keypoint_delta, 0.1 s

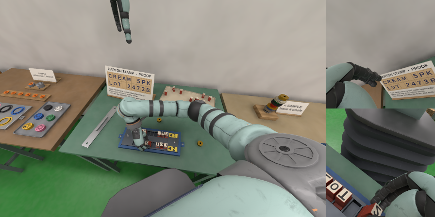R -64 516 205, 32 94 15, -3 17 -99, 13, tips 13 26 104, 20 52 105, 6 52 105. L -101 100 346, 0 100 0, 39 0 -92, 81, tips 13 10 103, 20 -89 104, 5 -89 105. Base. Head -23 47. Camera 571, 2 77 63, 100 -3 0

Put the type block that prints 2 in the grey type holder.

R500500499495503486496499512t502514495i499493498m499492496 L500500500501500500501500500i500500500m500500500 B500500500
